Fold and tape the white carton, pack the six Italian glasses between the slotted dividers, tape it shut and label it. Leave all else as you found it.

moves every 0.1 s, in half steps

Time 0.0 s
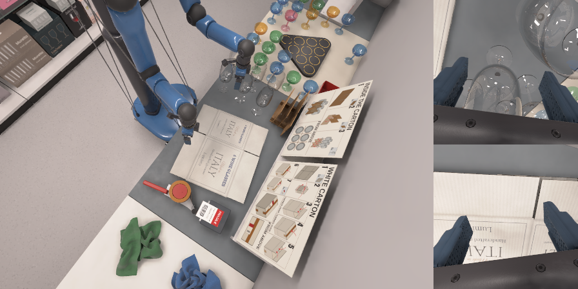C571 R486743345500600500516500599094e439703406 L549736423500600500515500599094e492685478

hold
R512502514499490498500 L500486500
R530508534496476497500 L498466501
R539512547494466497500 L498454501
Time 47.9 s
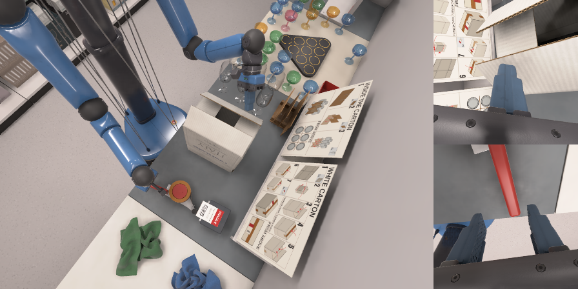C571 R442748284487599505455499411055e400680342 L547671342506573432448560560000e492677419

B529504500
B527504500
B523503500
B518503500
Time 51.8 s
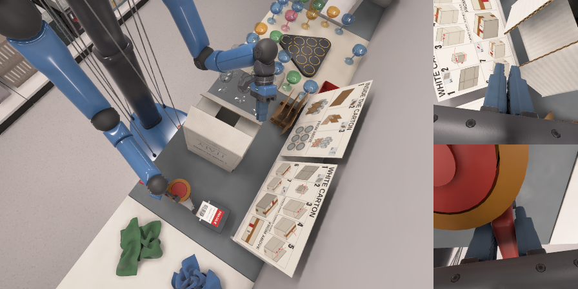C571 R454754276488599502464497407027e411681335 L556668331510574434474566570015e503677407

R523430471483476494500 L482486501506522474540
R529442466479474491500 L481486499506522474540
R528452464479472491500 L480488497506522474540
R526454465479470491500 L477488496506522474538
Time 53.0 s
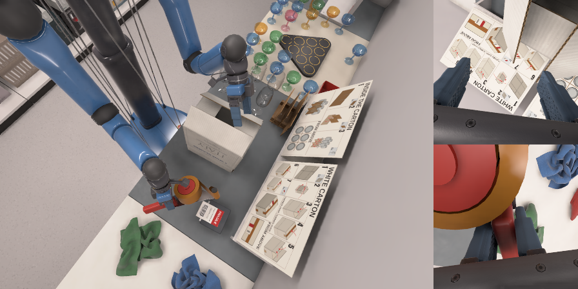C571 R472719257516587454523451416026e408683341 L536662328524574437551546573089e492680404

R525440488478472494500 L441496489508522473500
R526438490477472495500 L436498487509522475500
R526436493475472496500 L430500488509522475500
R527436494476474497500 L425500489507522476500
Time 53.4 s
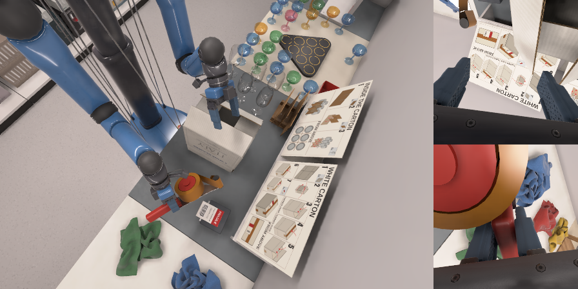C571 R478706255529577443539436434026e407684343 L522661325529573437570529565089e484682404

R526436497477474496500 L423502488507522476500
R527434499477474495500 L422500491509524475500
R526434502475474496500 L421498493509524475500
R525434504476474497500 L421498493509524475500
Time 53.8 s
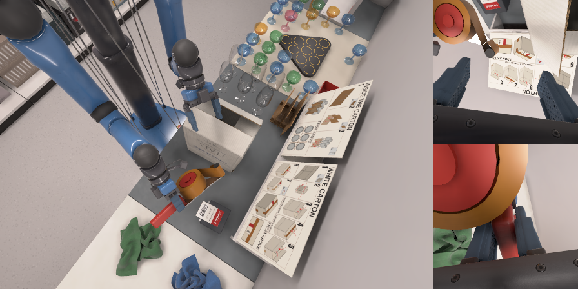C571 R484692255543565437549425456026e406684344 L504661323532571437585509553089e475684406

R523436505476474497500 L429498496508522477500
R524436507475474496500 L456498499506512485500
R524436510475474496500
R526434513476474497500 L500500500500502500500
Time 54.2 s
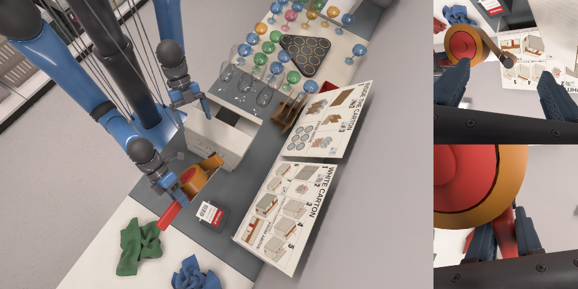C571 R489678256557551435554418483026e405685344 L496661322533570437589499546089e471684407

R524440514476478497500
R515462510485486497500
hold
hold
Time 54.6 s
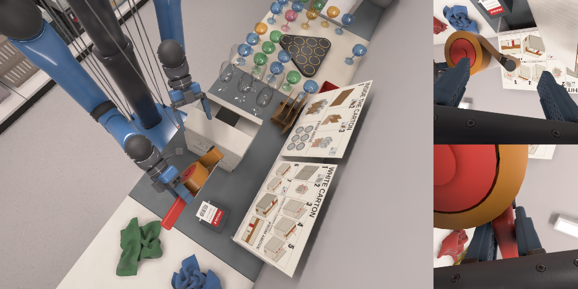C571 R492672258563544436555416496026e405685345 L497661322533570436589500545089e471684407

hold
hold
R500498500504500498500
R506484506496494497500
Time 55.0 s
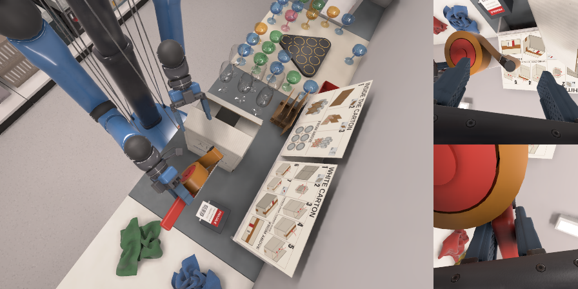C571 R492671258563544436554416496026e405685344 L497661322533570436589500545089e471684407

R516458512485486497500
R521440518476478497500
R523436521473476497500
R523438521474476494500
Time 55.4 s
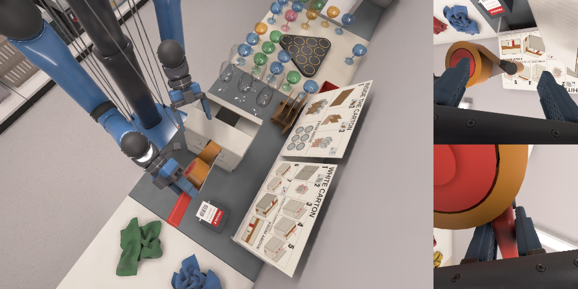C571 R497660262574531440551417520026e406685344 L497661322533570436589500545089e471684407

R523438521474476494500
R522440524474476494500
R523442526474476494500
R522444524474476494500
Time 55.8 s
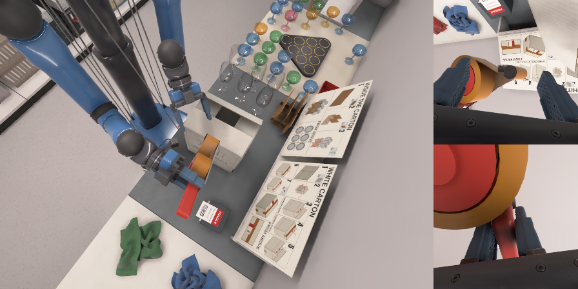C571 R502647267585516450542422546026e406684343 L497661322533570436589500545089e471684407

R522444524473478492500
R522446524473478492500
R522448524473476492500
R524452523473476492500
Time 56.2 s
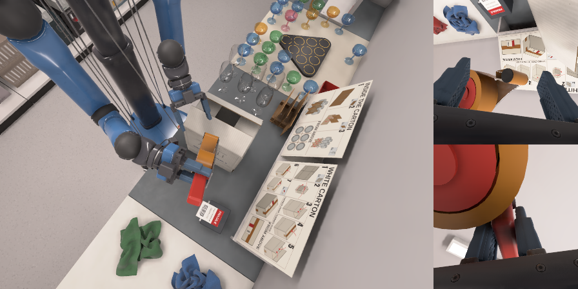C571 R507636272593502464527432569026e408683340 L497661322533570436589500545089e471684407

R523454521474476494500
R523456521474476494500
R523458521473474492500
R522460520474474494500
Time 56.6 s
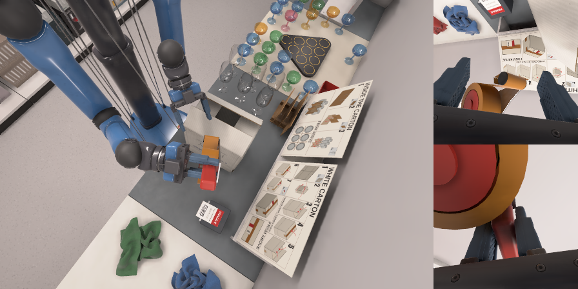C571 R513626276598491484509448585026e412680335 L497661322533570436589500545089e471684407

R520462519474476494500
R520466519474476494500
R518468520474476494500
R516468521473476492500
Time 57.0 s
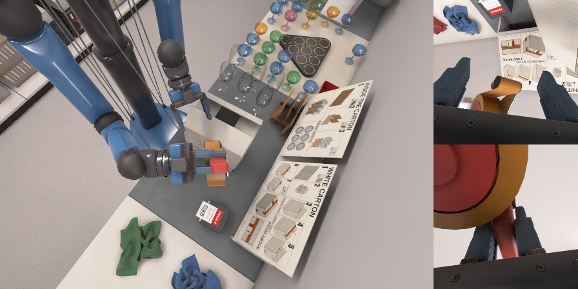C571 R517619280599485504491466594026e417676328 L497661322533570436589500545089e471684407

R513470520473476492500
R511472519474476494500
R509474520472478495500
R507474521471478493500
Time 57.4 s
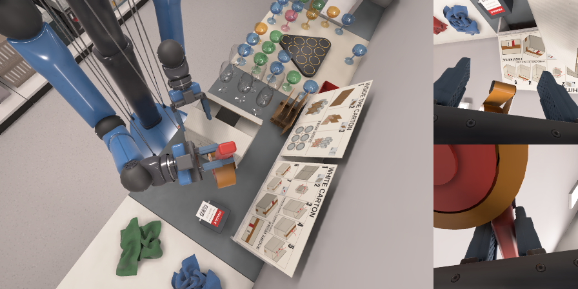C571 R520614284595483525472487595026e421670321 L497661322533570436589500545089e471684407

R504476520473478492500
R503478521473478492500
R501478522470478491500
R500482516476482493500
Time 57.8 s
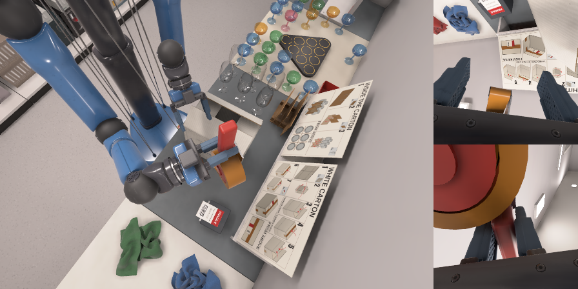C571 R520609289588485544457509590026e426664315 L497661322533570436589500545089e471684407

hold
R497496504
hold
hold
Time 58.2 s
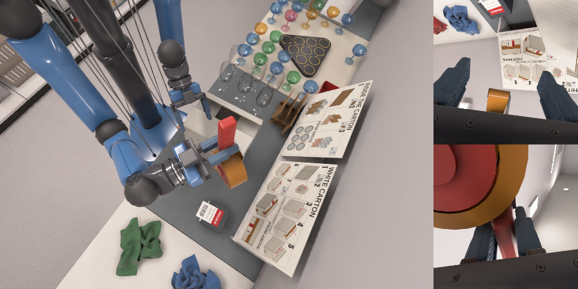C571 R520609289587486546455512589026e427662313 L497661322533570436589500545089e471684407

R501498502497500499500
R501498502 B500500501
B500496507
B501490518
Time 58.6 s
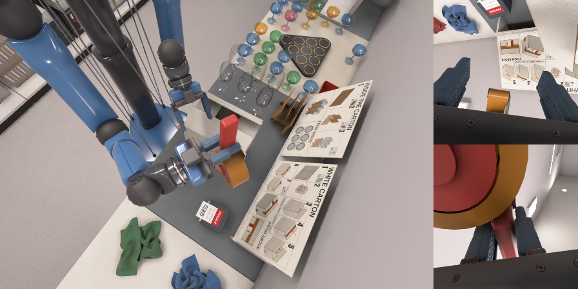C571 R522609290587486548454512588026e428662313 L498661323534570437588500547089e471684407

B502484532
B503478544
B504473554
B506469562
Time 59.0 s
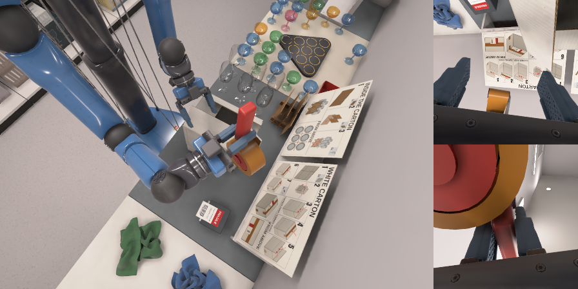C571 R532609299579486560441512580026e434662308 L503661328542570442581500559089e465684407

B506466569
B506463573
B507463574
B507464571
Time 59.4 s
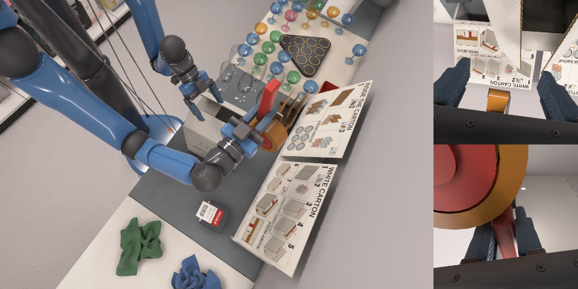C571 R545609315563486576425512565026e448662303 L511661336554570453565500576089e456684405

B506467567
B505470561
B504474552
B503479542
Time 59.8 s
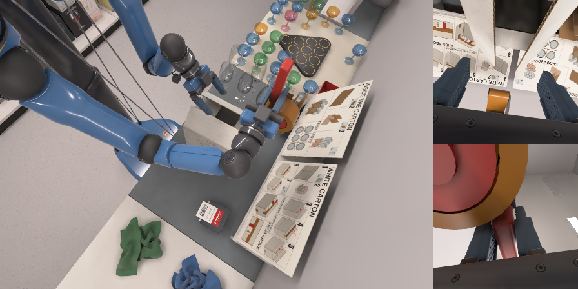C571 R553609329549486586415512551026e460662300 L515661344561570464551500586089e449684403

B502486530
B501492516
hold
hold
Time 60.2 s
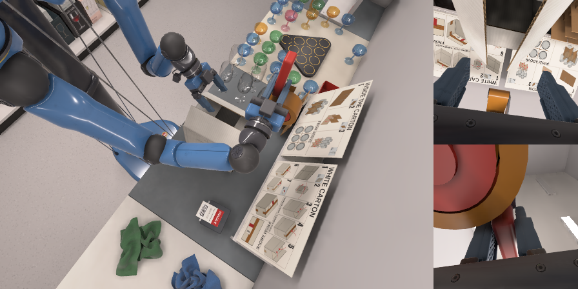C571 R554609333545486588413512547026e464662300 L516661346563570466547500588089e447684401

hold
hold
hold
hold
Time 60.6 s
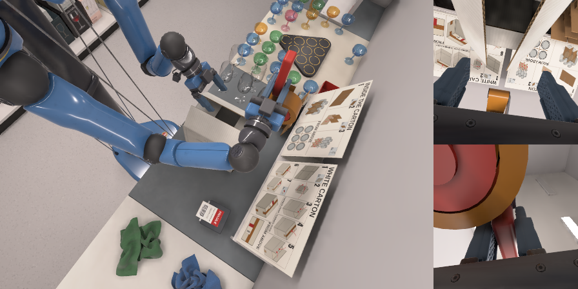C571 R554609333545486588413512547026e463662300 L516661347563570466547500588089e447684401

R531518474502500504500 L505518488502500504500
R562540450502500508500 L509538479504500507500
R571552443503502510500 L513546474505502509500
R569558446504502511500 L514546476505502509486
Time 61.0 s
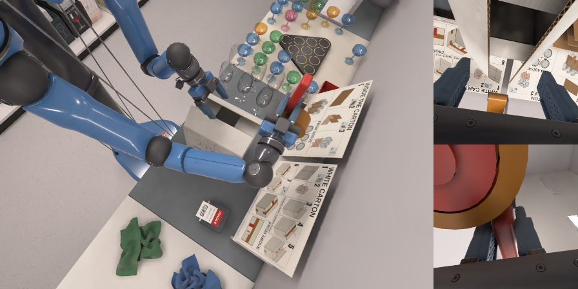C571 R566619323546487588412506547026e468656296 L518669342559574468548500588089e447684401

R555568458505502509500 L508552486506500511500
R536576471502502508500 L500558496507500512466
R517580486502502508500 L496558502506500511500
R506580494504500507500 L496556505506500511474
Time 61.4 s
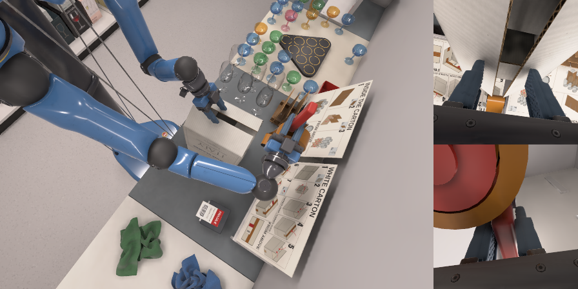C571 R574636317548487587412499548026e471651293 L519682341553580472548500588049e446685402

R504584498504500507500 L497552504506500511500
R504584498503500505500 L498548501505500509497
R504586498501500506500 L498542501504500507500
R504578498501500506500 L499534503
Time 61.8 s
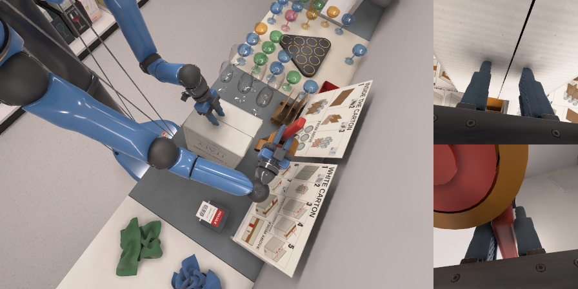C571 R575655317548487587412493548026e472650293 L519690341548584474548500588039e445685404

R502546499502500504500 L499522503
hold
R503500501
hold
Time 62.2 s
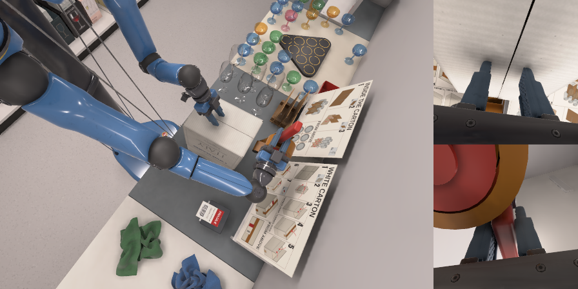C571 R575659317548487586413492548026e473647292 L519690341549583473548500588039e444686405

hold
hold
hold
R504498500
hold
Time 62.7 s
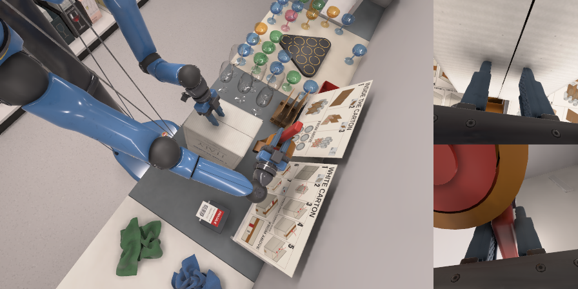C571 R575659317548487586413492548026e474647292 L519690341549583473548500588039e444686405

R504498500
hold
hold
R486500508
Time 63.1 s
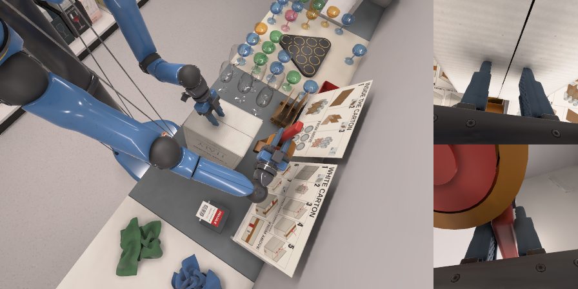C571 R575659317548487587413492548026e474646292 L519690341549583473548500588039e444686405

R472500515
R468500517
R475494514
R486484508
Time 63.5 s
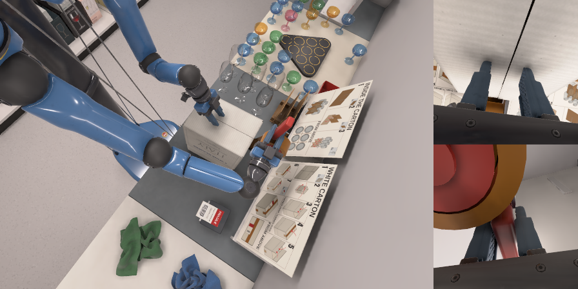C571 R569659320549487586413494548027e466658295 L519690341549583473548500588039e444686405

R496472505
R501466502
R501466502
R501464502
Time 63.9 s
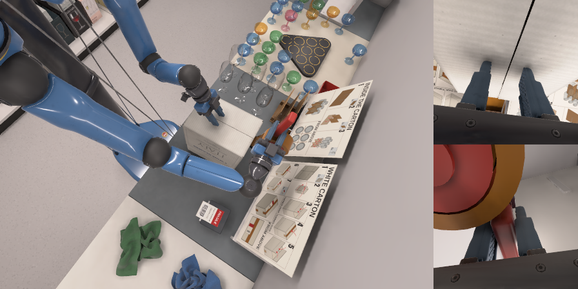C571 R569651320549487586413494548027e465659296 L519690341549583473548500588039e444686405

R502464499
R502466499502500504500
R502468499501500502500
R492474507499500498500
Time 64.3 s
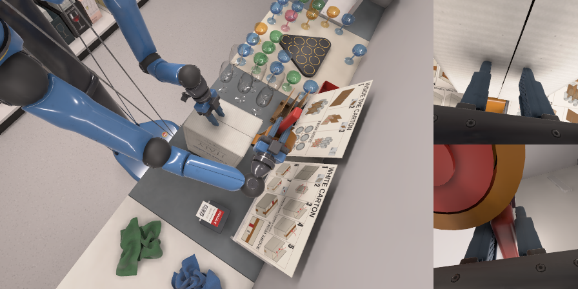C571 R569644320549487586413494548027e465659295 L519690341549583473548500588039e444686405

R482480512498500496500
R475490516500500496500
R473498517501498497500
R471504518500498500500
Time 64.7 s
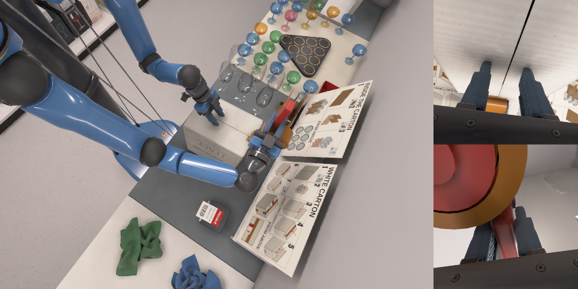C571 R563642323548487587412499548026e461663297 L519690341549583473548500588039e444686405

R468508517
R463506520498500496500
R459506525497500495500
R455506527497500495500
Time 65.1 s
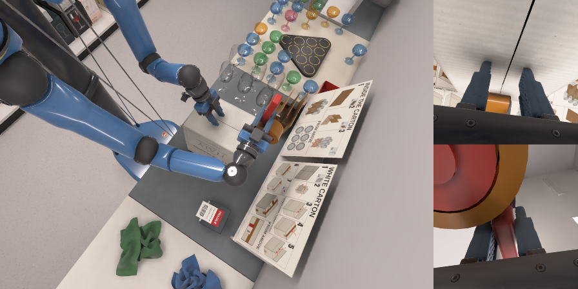C571 R554641328548487587413501549026e454670301 L519690341549583473548500588039e444686405

R455506527497498495500
R455506527497498495500
R455506527496500493500
R454506525497500495500
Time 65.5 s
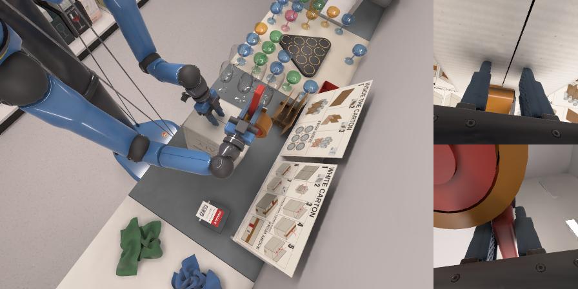C571 R543641334548487587413506549026e445676304 L519690341549583473548500588039e444686405

R458506523498498496500 L499512503500500504497
R476506515 L500494509496502509500
R494506506499500498500 L502476517491502516491
L507476521482502521500
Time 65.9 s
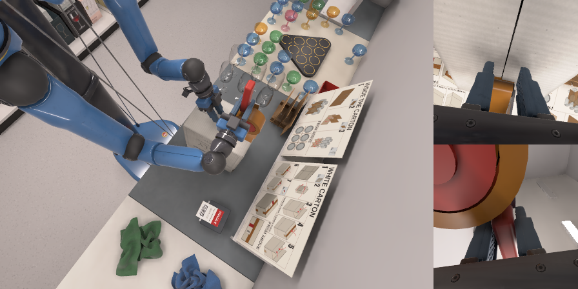C571 R538641337547487587413507548026e440679306 L519687343542585468549509587030e446685405

L508490523479504523491
L507498526477504524500
L507498526477504524494
L506498527477504524500
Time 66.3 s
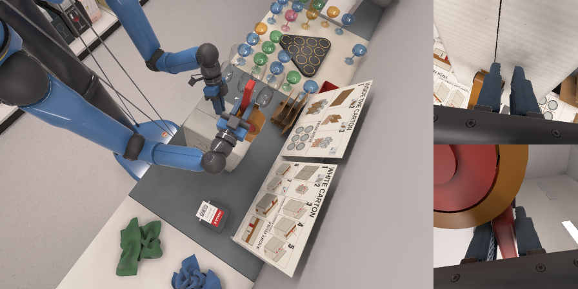C571 R538641337547487587413507548026e440679306 L521687349524584451548533581017e450685408

L505498525475504525494
L506498524475504525500
L507496526477506524496
L507496526478506526500
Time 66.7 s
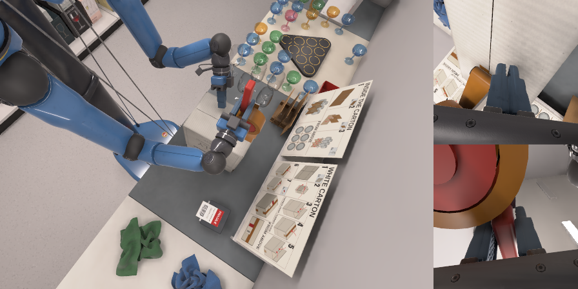C571 R538641337547487587413507548026e440679306 L522686354507576436542556571004e454685413

L507498526477504524495
L505508522481502520500
L504520516485502515500
L502530508493502508500
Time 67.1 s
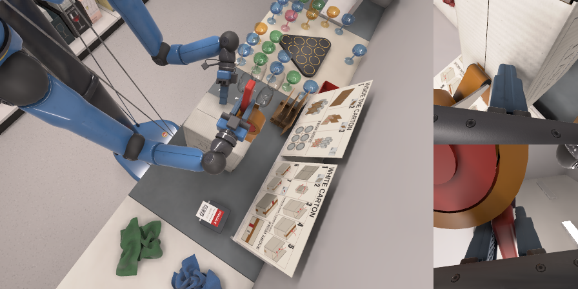C571 R538641337547487587413507548026e440679306 L523689359495567426534571562000e456684416

R498506501 L501532502
R479506512496500493500 L500522500
R458506523493500488500
R450506530491500484500
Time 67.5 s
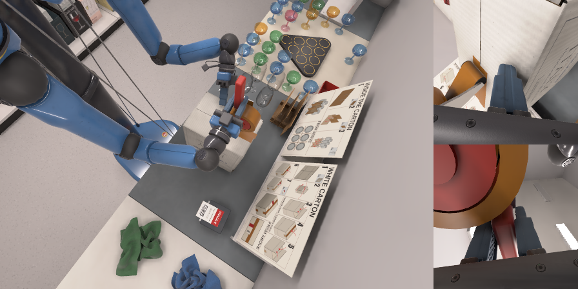C571 R532641340546487588413515548026e436681308 L523691359495567425535571561000e455684417

R453508531492500486500
R473508517496500493500
R494508506
hold
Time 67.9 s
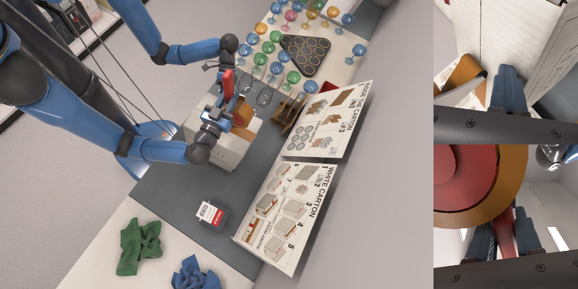C571 R526641344546487588414521547026e430684310 L523691359495566425535571561000e455685417

hold
R482508512496500493500
R459510525492500486500
R448512531492500486500
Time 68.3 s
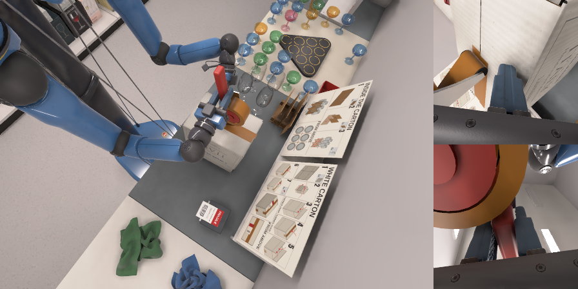C571 R520641347545488588416529547026e426685311 L523691359495566425534571561000e455685417

R448514531492500486500
R450516530492498486500 L500514500503500501500
R450516530492498486500
R450516530492500486500
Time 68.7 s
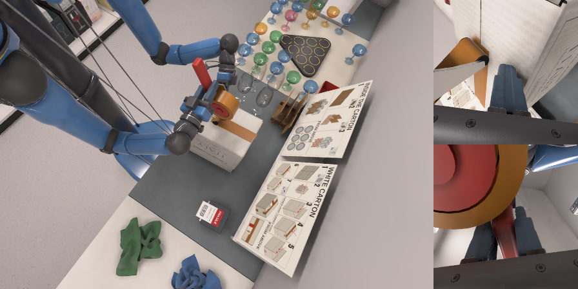C571 R507643354543488590421544544026e415688315 L523691359495566425534572561000e455685417

R450516530492500486500
R450518530491500487500
R450520530491500487500
R452522529491500484500
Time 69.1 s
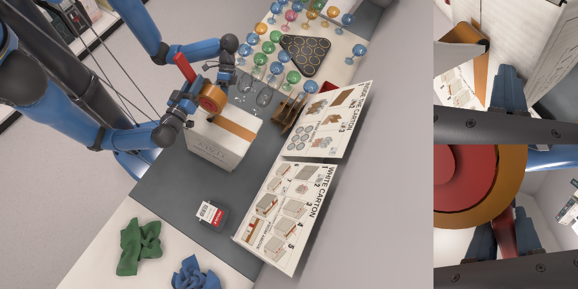C571 R496646360542489590428557540026e403689317 L523691359495566425534572561000e455685417

R452526529491498484500
R452526529491498484500
R452526529491500484500
R454526528490500485500
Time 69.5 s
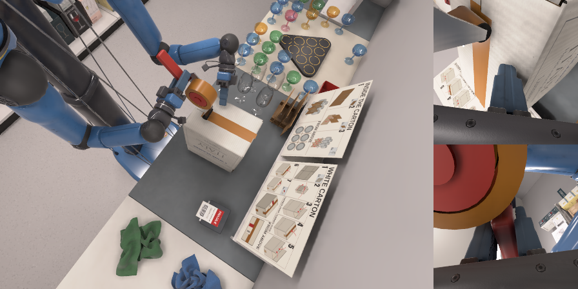C571 R484650367540490591438571534027e390688319 L523691359495566425534572561000e455685417

R450526530490500485500
R440530536489500481500
R433532539488500479500
R442524532491500484500
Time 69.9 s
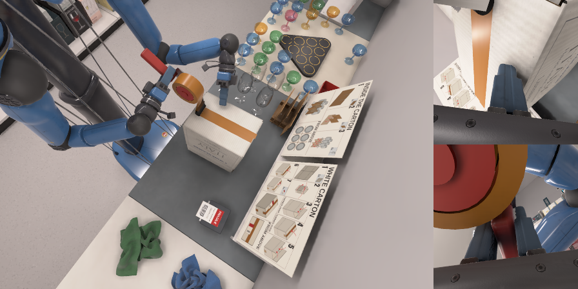C571 R470656375539492592451583527026e373684316 L523691359495566425534572561000e455685417

R456512524493500492500
R466506521497498495500
R469506519497498495500
R474514514497500495500
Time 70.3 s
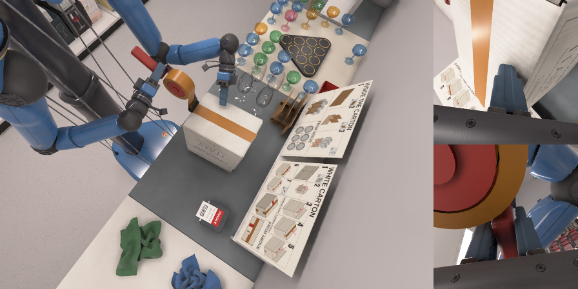C571 R462658379538494592455586525026e364681311 L523691359495566425534572561000e455685417

R481520511497500495500
R492522507
R504522500498500496500
R513520495
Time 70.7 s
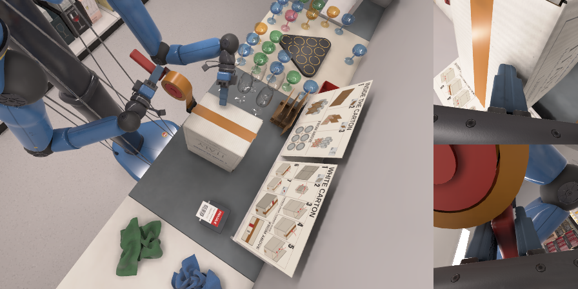C571 R460663380538493592456586524027e361679309 L523691359495566425534571561000e455685417

R518518492
R518524492499500498500
R517534493499500498500
R512538493499500498500
